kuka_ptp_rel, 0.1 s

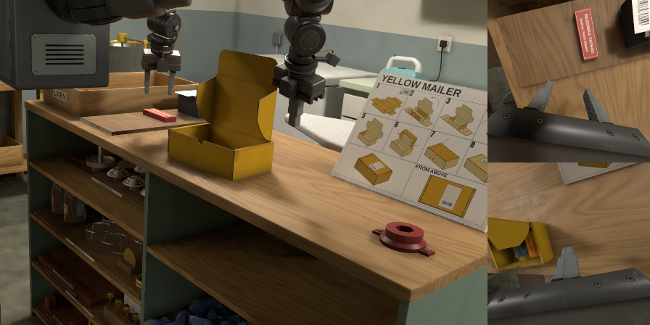R joints 107 45 -114 112 -56 1 -33, 541 -252 173, 22 25 -94, 18 -96 -22, 0. L joints 109 33 -128 106 -70 -1 48, 525 345 131, 9 24 -97, 93 -36 -1, 59. Torso joints 804. Base. Camera -338 -1216 454, 59 76 -29, 80 -59 8

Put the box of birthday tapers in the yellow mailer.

L: PTP_REL {A1 -0.88, A2 0.59, A3 -0.46, A4 -5.56, A5 -0.01, A6 1.61, A7 -1.15}
L: GRIP(55.7)
